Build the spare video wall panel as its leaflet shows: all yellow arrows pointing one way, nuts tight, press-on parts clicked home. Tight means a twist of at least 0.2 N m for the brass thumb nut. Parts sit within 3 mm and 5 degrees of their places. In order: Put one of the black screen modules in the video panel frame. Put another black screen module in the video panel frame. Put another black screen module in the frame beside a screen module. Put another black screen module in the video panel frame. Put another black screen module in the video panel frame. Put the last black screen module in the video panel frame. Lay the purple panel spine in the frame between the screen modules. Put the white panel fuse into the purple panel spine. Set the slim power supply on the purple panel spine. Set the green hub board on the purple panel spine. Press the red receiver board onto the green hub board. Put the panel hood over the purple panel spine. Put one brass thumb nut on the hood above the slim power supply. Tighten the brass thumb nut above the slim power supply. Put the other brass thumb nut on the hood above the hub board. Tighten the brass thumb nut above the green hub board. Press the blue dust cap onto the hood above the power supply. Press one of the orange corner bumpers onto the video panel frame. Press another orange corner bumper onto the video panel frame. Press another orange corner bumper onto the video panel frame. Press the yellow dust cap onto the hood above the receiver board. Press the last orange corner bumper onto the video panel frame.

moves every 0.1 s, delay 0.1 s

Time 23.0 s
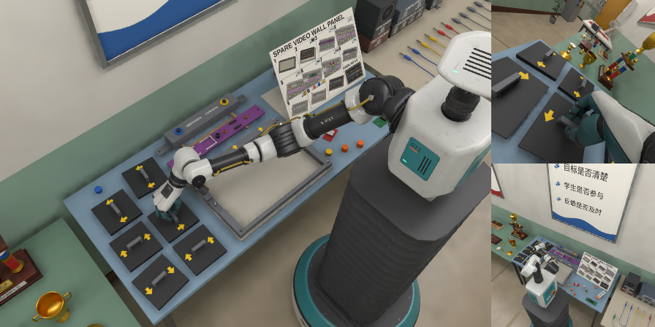C556 R435833424500600500424500435008t515535624i524558625m506558626r490540564l479539558e530778459

R501477500i499493497r500500497
R502464500t501514495i499492497m499492496r500500497l501501498
R506456501500498500500r500500497l500500498
R518463503500488500500
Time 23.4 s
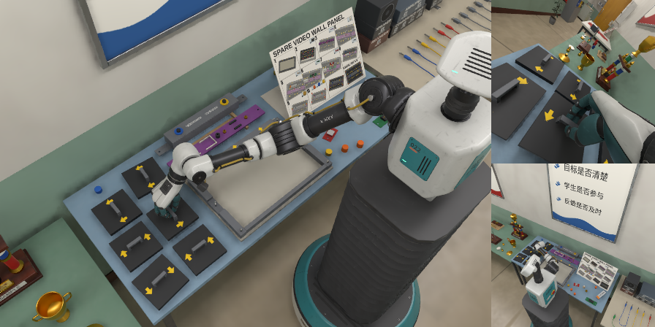C556 R435823424500600500424500435007t515536624i524558625m506558626r490540561l479540555e529777464

R532478506500477500500r500500497l500500498
R540490508500471500500
R542495508500470499500
R543498507500469499500r499501499l500501499
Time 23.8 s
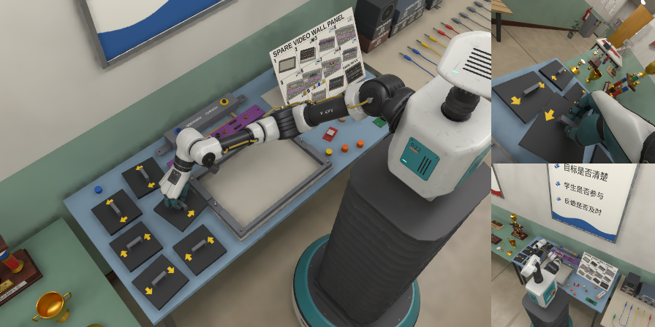C556 R448815426499600500449500414007t515536624i524558625m506558625r491540558l479540553e532774480

R543499507499469499500
R542499508499469499500
R542498508500469499500r500501499l500501499
R542498508500470499500
